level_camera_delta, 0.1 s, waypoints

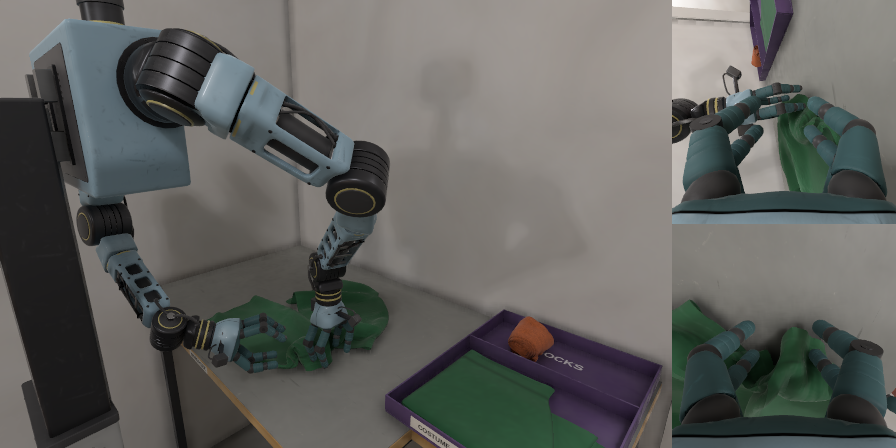R -27 539 798, 0 100 0, -68 0 -74, 59, tips 18 -38 131, 19 37 131, -19 37 131, -19 -38 131. L -143 478 731, 92 33 19, -33 94 -5, 48, tips 18 32 131, 19 -32 131, -19 -32 131, -19 32 131. Base. Camera 574, -1 27 96, 100 3 0

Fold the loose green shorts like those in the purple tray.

R514474491499500501502t500499500i500501500r500499500 L500499500500500500499t500500500i500501500m500500500r500500500 B500500500
